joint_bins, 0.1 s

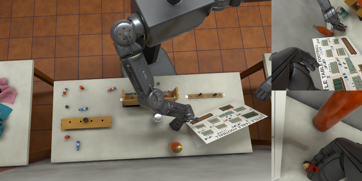R joints 57 2 -118 51 52 -63 131, 491 -58 661, -12 16 -98, 57 -79 -20, 9, tips 13 26 104, 18 48 106, 3 49 105, -11 45 103, -24 45 92. L joints 103 77 -118 105 113 -38 -68, 502 320 989, 33 9 -94, -26 97 0, 50, tips 12 -8 104, 17 -71 105, 4 -71 105, -10 -71 102, -23 -73 92. Torso joints 771. Base. Camera 444 -314 1946, -20 8 -98, 40 92 0

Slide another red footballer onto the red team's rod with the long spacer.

129 129 128 130 128 127 128 0 128 128 128 128 127 128 128 128 128 128 127 127 128 128 128 128 128 128 128 128 128 128 161 128 128 128 128 128 128 128 128 128 128 128 128 128 128 128 128 128 128 128
